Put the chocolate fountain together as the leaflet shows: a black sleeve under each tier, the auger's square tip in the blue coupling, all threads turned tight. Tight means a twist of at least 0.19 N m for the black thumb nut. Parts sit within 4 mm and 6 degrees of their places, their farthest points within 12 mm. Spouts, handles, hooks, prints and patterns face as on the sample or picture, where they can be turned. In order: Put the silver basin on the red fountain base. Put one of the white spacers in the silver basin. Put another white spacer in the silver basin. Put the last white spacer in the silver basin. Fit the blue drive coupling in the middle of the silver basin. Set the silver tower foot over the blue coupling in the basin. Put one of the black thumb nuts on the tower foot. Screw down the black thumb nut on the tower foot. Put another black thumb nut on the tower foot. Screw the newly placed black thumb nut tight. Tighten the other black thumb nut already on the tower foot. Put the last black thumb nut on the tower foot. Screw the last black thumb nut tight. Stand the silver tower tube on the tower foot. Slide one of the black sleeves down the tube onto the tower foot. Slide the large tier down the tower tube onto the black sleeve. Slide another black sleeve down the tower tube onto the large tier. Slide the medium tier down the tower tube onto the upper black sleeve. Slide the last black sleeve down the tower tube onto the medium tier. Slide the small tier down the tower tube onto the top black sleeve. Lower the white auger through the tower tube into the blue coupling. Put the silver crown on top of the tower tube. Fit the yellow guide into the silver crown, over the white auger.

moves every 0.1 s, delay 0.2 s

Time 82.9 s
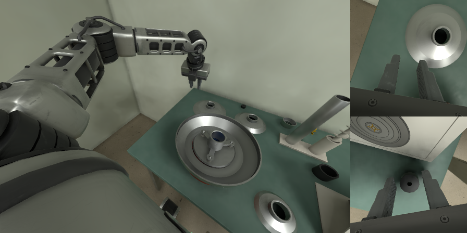C545 R685622176502599514599500489040e618539171 L526579376514594531591500458027e451521334 E535545

hold
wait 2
R500500500500500500460
hold
hold
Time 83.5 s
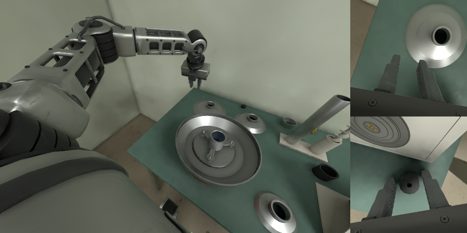C545 R685622175502599514599500489040e618539172 L526579376514594531591500458027e451521333 E535545

hold
R500494500
R500484500
R496475502
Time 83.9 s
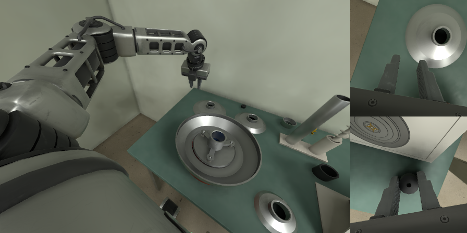C545 R685622175502599514599500489027e618539172 L526579376514594531591500458027e451521333 E535545

R489471507
R479475515
R469482523
R462486529500499500500
